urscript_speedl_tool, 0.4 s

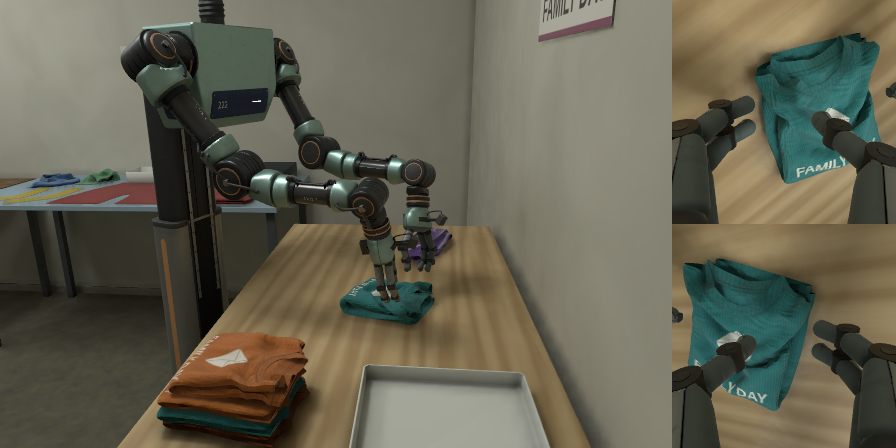R 115 477 1115, 23 95 22, -17 26 -95, 50, tips 0 -34 145, 12 34 146, -12 33 146. L 190 479 1251, -7 95 -32, -71 -27 -65, 50, tips 0 34 145, 12 -34 147, -12 -34 146. Base. Camera 565, -1 28 96, 100 3 0

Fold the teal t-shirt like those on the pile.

speedl(in_tool([-0.012, -0.002, 0.030, -0.10, -0.07, 0.58]), a=5) # right
rq_move(176) # right
set_thumb([0.000, 0.002, 0.003]) # right
set_index([0.000, -0.003, 0.002]) # right
set_middle([0.000, -0.002, 0.002]) # right
speedl(in_tool([-0.010, 0.002, 0.030, 0.08, -0.05, -0.58]), a=5) # left
rq_move(176) # left
set_thumb([0.000, -0.001, 0.002]) # left
set_index([0.000, 0.002, 0.002]) # left
set_middle([0.000, 0.002, 0.001]) # left
set_base([0.000, 0.000, 0.000])
